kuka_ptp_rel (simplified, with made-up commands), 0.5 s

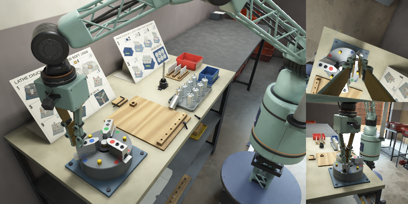R joints -55 55 56 0 69 -48, 605 834 159, 0 0 -100, 97 24 0, 9. Torso joints 77. Base. Camera 94 1133 701, 45 -67 -58, -83 -56 1

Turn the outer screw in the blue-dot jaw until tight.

PTP_REL {A1 -0.26, A2 0.63, A3 -0.98, A4 -0.08, A5 0.32, A6 1.43}
GRIP(18.0)
